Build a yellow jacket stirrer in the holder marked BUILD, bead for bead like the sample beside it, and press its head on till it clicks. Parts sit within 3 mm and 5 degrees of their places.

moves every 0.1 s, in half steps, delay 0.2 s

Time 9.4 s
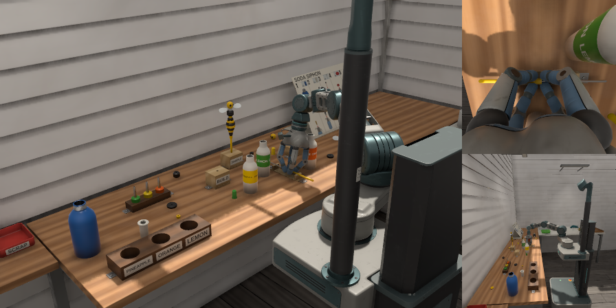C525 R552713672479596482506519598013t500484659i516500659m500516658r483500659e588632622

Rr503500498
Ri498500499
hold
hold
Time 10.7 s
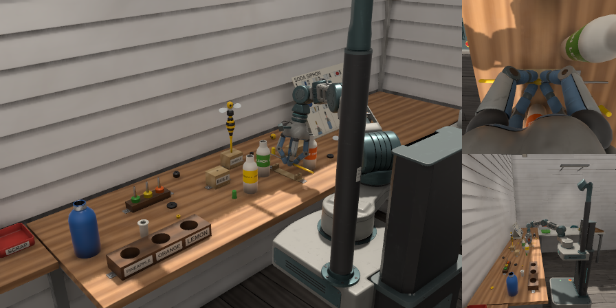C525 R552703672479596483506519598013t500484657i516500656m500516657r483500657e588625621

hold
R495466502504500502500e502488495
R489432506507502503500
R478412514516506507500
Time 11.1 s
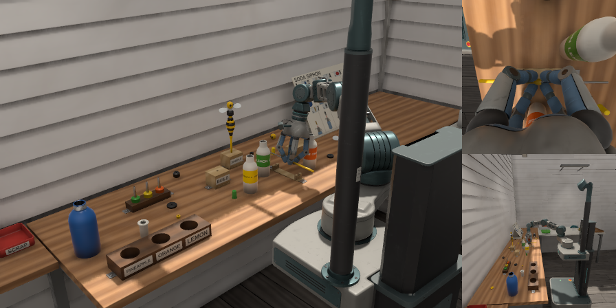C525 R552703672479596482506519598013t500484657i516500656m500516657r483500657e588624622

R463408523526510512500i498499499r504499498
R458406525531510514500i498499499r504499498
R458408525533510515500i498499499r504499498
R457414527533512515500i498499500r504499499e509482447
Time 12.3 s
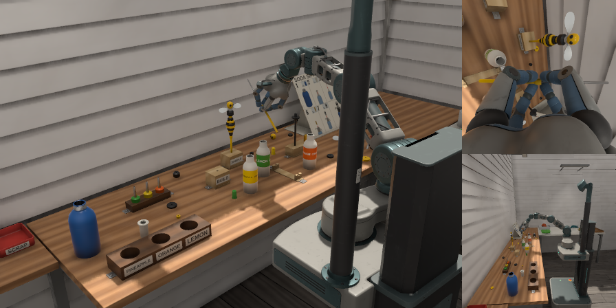C525 R526650687458577548530462588013t500484657i516500656m500516656r483500656e588610595

R421488486535512514500i497499498m499496498r506499497e457516445
R418508474534512513500i497499498m499496498r506499497
R420520464535512514500t500504498i497499498m499496498r506499497
R427534454535512514500i497499499m499496498r506499497e455512440
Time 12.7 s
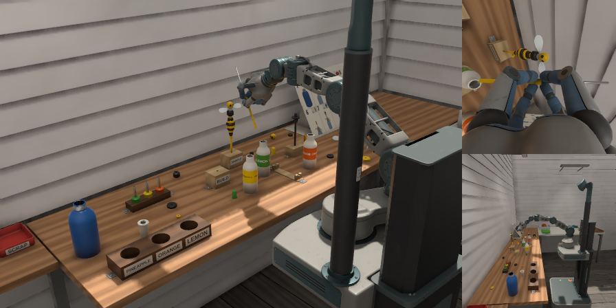C525 R510644686456558569541445573012t500484657i515500656m500516656r484500657e581612584

R432544445535512516500i497499499m499496498r506499497e452504450
R440554438533512515500i497499499m499496498r506499497e449506457
R446562430534512513500i497498498m499496498r506499497e439520466
R450566425534512513500i497498498m499496498r506498497e424532479
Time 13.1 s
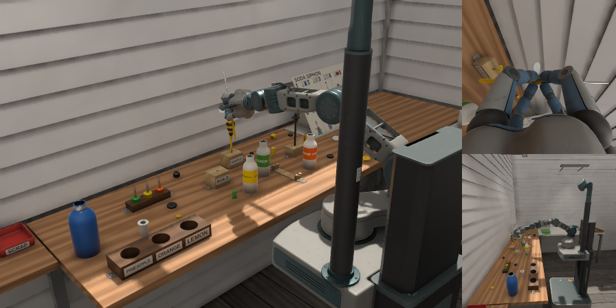C525 R494651676457533584554435553012t500484657i516500656m500516656r484500657e571614571

R453568428530512511500i497498499m499496499r506498498e414550487
R462564443525508509500i497498499m499497499r506498497e419562494
R474558460519506506500i497498499m499497499r506498497e435562499
R489550482i497498499m499496498r506498497e454550505
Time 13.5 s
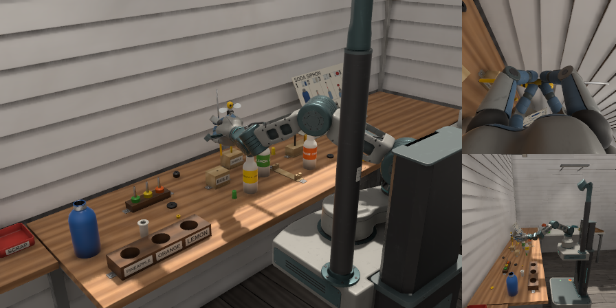C525 R484663661462510592563430533012t500484657i516500656m500516656r484500657e557620566

R497540497i498498499m499498499r505498498e472530509
R502524501t500503498i499498499m499499499r504498498e486516507
R502510501500502500500i499498499m499499499r504498498e492508503
Ri499499500m499499499r504498498
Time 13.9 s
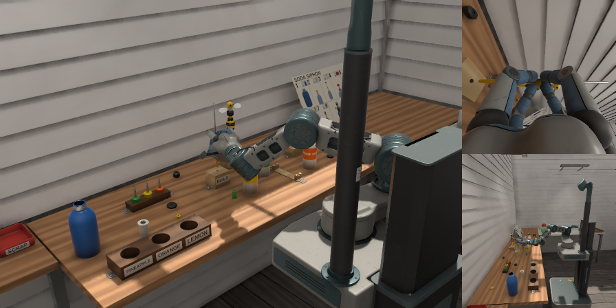C525 R482673658464503593565429528013t500484657i516500656m500516657r483500657e547630567

R500500500500500500500i499499500m499498499r504498498
Ri499499500m499498500r504498498
Ri499499499r504498498
R500502500i499499499m499498499r504498498
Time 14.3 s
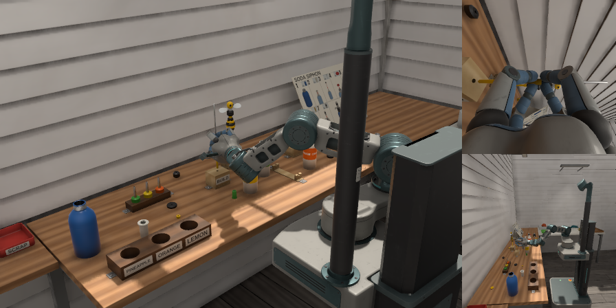C525 R482673658464503593565430527013t500484656i516500657m500516656r483500657e546631567

R500506500i499499499m499498499r504498498
R500508500503500499500i499499500m499498499r504498498e491504505
R500508500i499499500m499499499r504498498e489504506
Ri499499500m499499499r504498498e489500506
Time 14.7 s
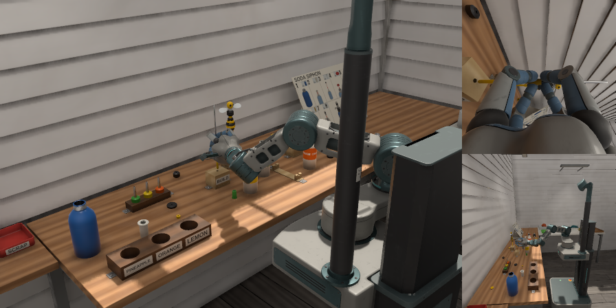C525 R482674658464503593565429527013t500484656i516500656m500516657r483500656e546631567

Ri499499499m499498499r504498498
Ri499499499m499498499r504498498
Ri499499500m499498500r504498499
Ri499499500m499498500r504498499
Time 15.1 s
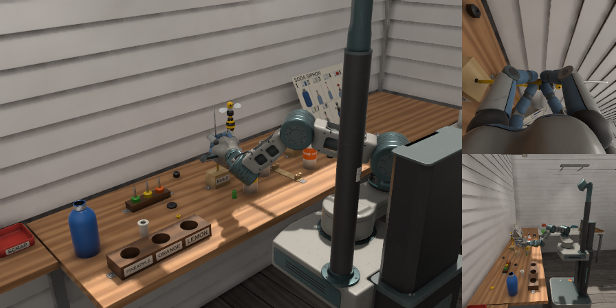C525 R482675658464502593565429526013t500484656i516500656m500516656r483500656e544631568

R499502502i499499500r504498499
Ri499499500m499498499r504498498
R499502502i499499500m499498499r504498498e493496506
R498504499i499499500m499498499r504498498e489496506
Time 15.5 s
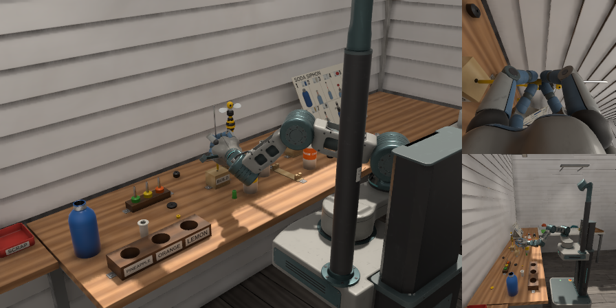C525 R482675658464502593565429526013t500484656i516500657m500516657r483500657e544631568

R497508501i499499499m499498499r504498498e489500506
R500508500i499498499m499498499r504498498e489506504
R502510501i499498499m499498499r504498498e491504505
R500510500i499498500m499498499r504498498e489506504
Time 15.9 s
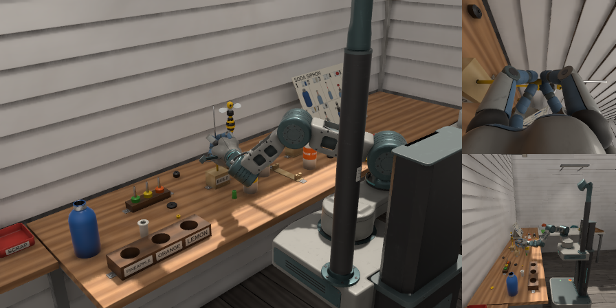C525 R482676658464502593565429527013t500484656i516500657m500516657r483500657e542631569

R500510500i499498500m499498499r504498498e492506503
R500510500i499498500m499498499r504498498
R500514500i499498499m499498499r504498498
R500510500i499498499m499498499r504498498
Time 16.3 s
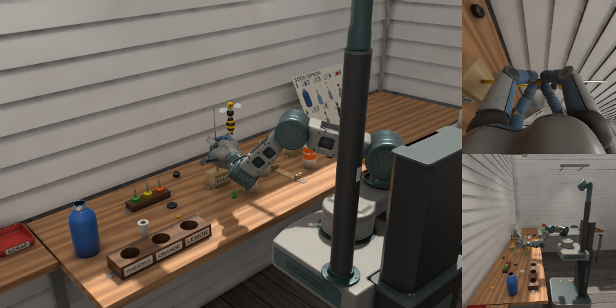C525 R482679658464502593565429527013t500484656i516500657m500516657r483500657e540632570

R500510500i499498499m499498499r504498498
R500512500i499498500m499498499r504498498
R500512500i499498500m499498499r504498498
R500512500i499498500m499498499r504498498
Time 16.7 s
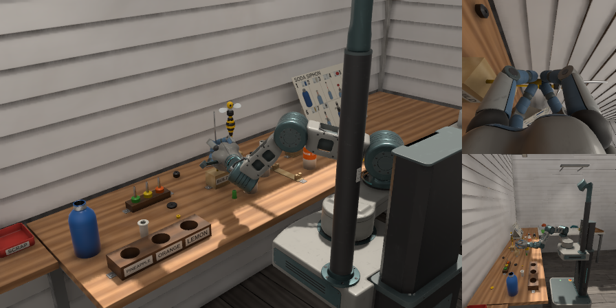C525 R482681658464502593565429527013t500484656i516500656m500516657r483500656e540634570

R500510500i499498499m499498499r504498498
R500512500t500503499i499498499m499498499r504498498
R500512500i499498499m499498499r504498498
R500512500i499498500m499498499r504498498
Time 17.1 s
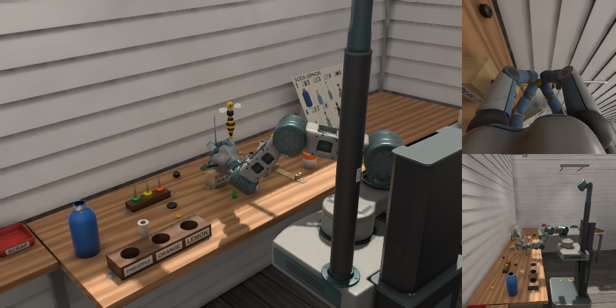C525 R482683658464502593565429527013t500484656i516500656m500516657r483500656e539636571

R500510500i499498500m499498499r504498498
R500512500i499498500m499498499r504498499
R500512500i498498500m499498499r504498499
R500512500i498498500m499498499r504498499
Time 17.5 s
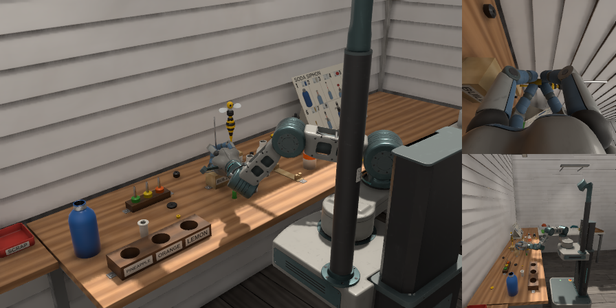C525 R482686658464502593565429527013t500484657i516500657m500516657r483500656e538638571

R500512500i499498499m499498499r504498498
R500510500i499498499m499498499r504498498
R500506500i499498499m499498499r504498498
Ri499498500m499498499r504498498
